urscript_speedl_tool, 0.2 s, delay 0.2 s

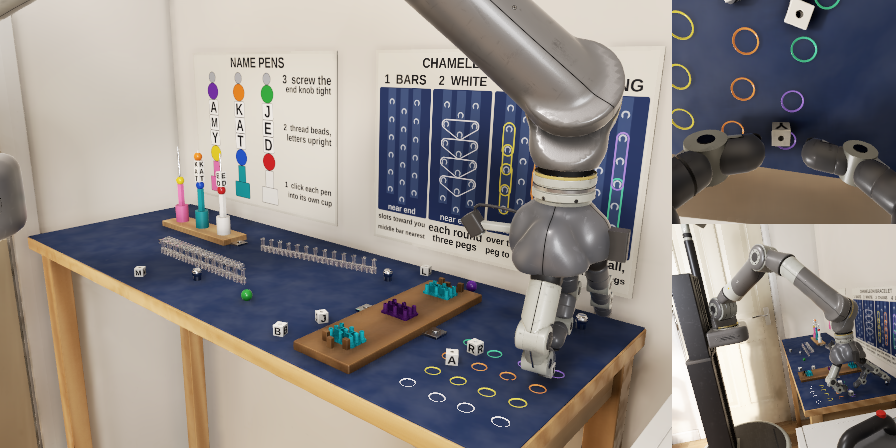R 232 311 606, 2 100 4, 55 -5 83, 24, tips 0 -25 158, 30 125 157, 0 22 160, -30 125 157. Base. Camera 336, 0 26 97, 100 0 0

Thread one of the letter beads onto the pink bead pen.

speedl(in_tool([0.000, -0.001, 0.035, 0.00, 0.00, 0.00]), a=5)
rq_move(234)
set_thumb([0.000, 0.008, 0.000])
set_index([0.000, 0.000, 0.000])
set_middle([0.000, -0.011, 0.000])
set_ring([0.000, 0.000, 0.000])
set_base([0.000, 0.000, 0.00])
